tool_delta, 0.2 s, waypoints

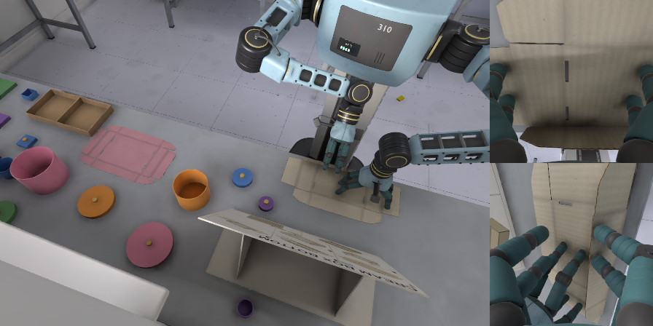R 260 718 487, -20 82 -54, 28 57 77, 44, tips 19 -30 131, 19 30 131, -19 30 131, -19 -30 131. L 356 771 412, 0 100 0, -94 0 34, 112, tips 19 74 127, 19 -71 128, -19 -71 127, -19 70 128. Base. Camera 781, -1 82 57, 100 1 0

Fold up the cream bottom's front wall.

R500490519500500500497t500499500i500498499m500497499r500500500 L500499509500500499500t499500500i500498500m500498499r500503499 B500500500
